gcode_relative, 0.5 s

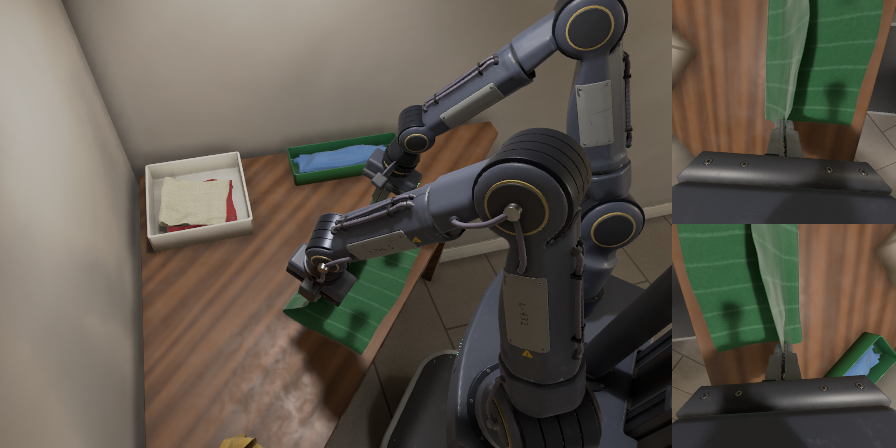R 462 -140 96, 21 8 -97, 98 1 21, 2. L 460 131 102, 20 -9 -98, -98 3 -20, 2. Base. Camera 225 520 889, 28 -55 -78, -87 -50 4

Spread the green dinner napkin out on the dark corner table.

T1 G91 G1 X-49.7 Y1.3 Z-25.4 A-2.5 B-2.1 C2.2 S3.4
T2 G91 G1 X-51.6 Y1.2 Z-27.7 A2.2 B-2.6 C-2.2 S3.4
